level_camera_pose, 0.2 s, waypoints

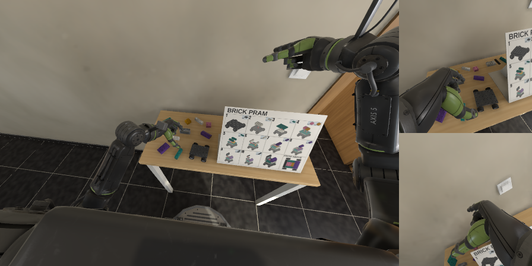R 215 177 417, -78 40 49, 57 13 81, 72, tips 15 -12 123, 15 105 124, 6 44 74, -10 40 66, -21 39 60. L -88 487 335, 51 86 -3, -9 2 -100, 54, tips 15 0 124, 15 -94 125, 6 -44 74, -10 -40 66, -22 -40 60. Base. Camera 1424, 0 81 59, 100 0 0
R554544354422540549557513581072t500500500i500500500m500500500r500500500l500500500 L478622334551586497491502400054t500500500i500500500m500500500r500500500l500500500 B500500500

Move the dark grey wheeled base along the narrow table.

Rl501500500 L485632335544589495485502401054
